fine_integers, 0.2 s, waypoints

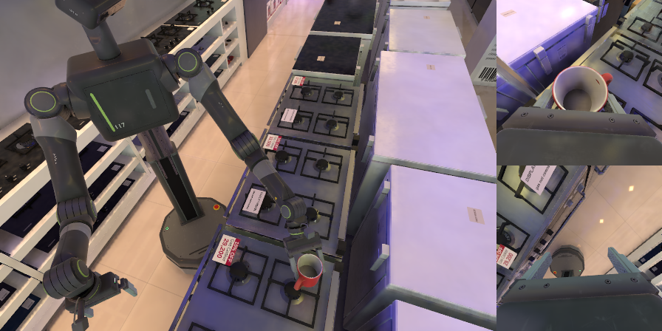R 642 -234 198, 0 0 -100, 0 -100 0, 110. L 791 327 97, 76 -14 -63, -18 -98 0, 78. Camera 998 91 953, -63 22 -75, 42 90 -8
64170,-23406,19786,31393,17,-39,11000,79116,32735,9658,27594,-2445,13112,7809

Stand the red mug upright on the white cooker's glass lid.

64110,-23405,19800,31397,15,-24,11000,78922,32634,9895,27579,-2447,13127,6818
